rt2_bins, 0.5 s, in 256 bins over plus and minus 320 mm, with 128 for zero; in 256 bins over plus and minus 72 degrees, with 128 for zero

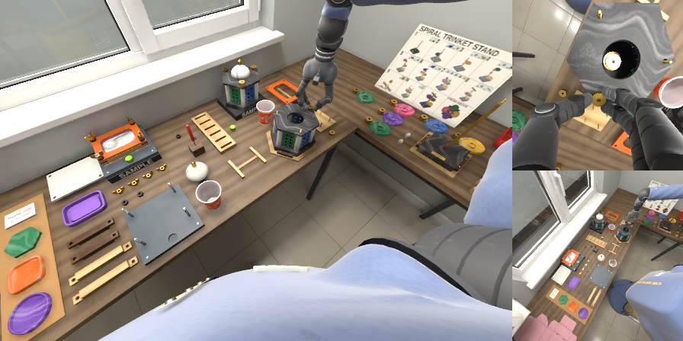R 712 -352 156, -1 0 -100, 60 80 0, 13, tips 0 -20 176, 15 16 177, -15 17 178. Base. Camera 126 -21 648, 55 -10 -83, -19 -98 0

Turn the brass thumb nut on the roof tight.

0 128 129 128 127 128 37 255 128 128 128 128 128 128 128 128 128 128 128 128
